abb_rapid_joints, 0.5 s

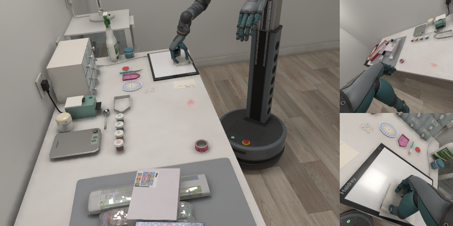R joints -12 36 -6 115 16 -88 68, 316 -289 771, -21 24 -95, 62 -72 -31, 24, tips 15 20 124, 15 74 125, 6 43 74, -10 40 66, -22 39 60. L joints 86 51 -76 115 60 -85 63, 478 150 1049, 0 0 -100, -100 0 0, 96, tips 15 12 123, 21 -106 124, 4 -106 125, -13 -107 122, -28 -104 102. Torso joints 761. Camera 1471 609 1459, -61 -54 -58, -61 78 -9
T_ROB_R: MoveAbsJ [-12.3,35.9,-5.7,115.4,16.0,-88.5,67.7], vmax, fine, tool0;
T_ROB_R: g_MoveTo 23.5;
T_ROB_R: Set_thumb [14.9,20.0,124.3];
T_ROB_R: Set_index [15.3,73.8,125.1];
T_ROB_R: Set_middle [6.3,43.3,73.9];
T_ROB_R: Set_ring [-9.5,40.2,66.2];
T_ROB_R: Set_little [-21.6,39.0,59.7];
T_ROB_L: MoveAbsJ [86.3,50.7,-75.7,115.5,59.6,-84.5,63.0], vmax, fine, tool0;
T_ROB_L: g_MoveTo 96.0;
T_ROB_L: Set_thumb [15.1,12.0,123.1];
T_ROB_L: Set_index [21.1,-105.7,124.2];
T_ROB_L: Set_middle [4.0,-106.2,125.3];
T_ROB_L: Set_ring [-12.5,-106.9,121.5];
T_ROB_L: Set_little [-28.1,-104.4,102.2];
Set_torso [760.7];

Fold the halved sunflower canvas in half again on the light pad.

T_ROB_R: MoveAbsJ [-12.3,42.1,-4.5,113.4,28.7,-83.7,51.9], vmax, fine, tool0;
T_ROB_R: g_MoveTo 33.6;
T_ROB_R: Set_thumb [14.8,14.5,124.3];
T_ROB_R: Set_index [14.3,83.0,125.1];
T_ROB_R: Set_middle [6.3,43.4,74.2];
T_ROB_R: Set_ring [-9.5,40.3,66.4];
T_ROB_R: Set_little [-21.4,38.8,59.4];
